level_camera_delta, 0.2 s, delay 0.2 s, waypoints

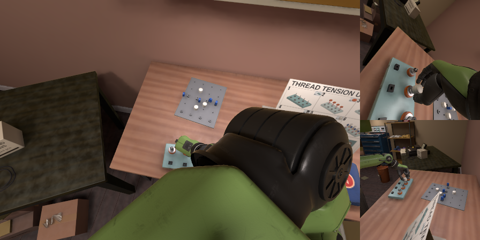R 28 705 230, 14 96 25, -86 -1 52, 28, tips 15 26 124, 24 69 125, 6 69 125, -10 40 66. Base. Head -40 62. Camera 785, 0 88 47, 100 0 0

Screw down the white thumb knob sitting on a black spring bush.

R500500498520473490501t500499500i500499500m500499500r500500499 B500500500 E504500
